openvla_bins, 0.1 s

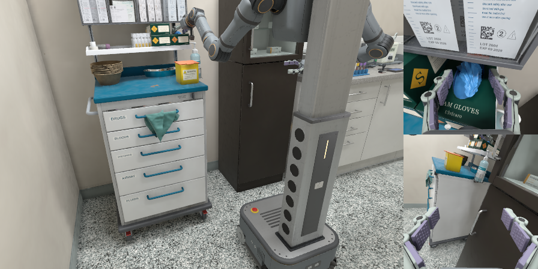R 514 -410 1514, -99 5 12, 6 -64 77, 106. L -143 -639 1539, -52 4 85, 82 -25 51, 66. Camera 1297, -3 -91 -41

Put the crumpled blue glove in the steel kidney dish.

128 128 128 128 128 128 255 128 128 128 128 128 128 64
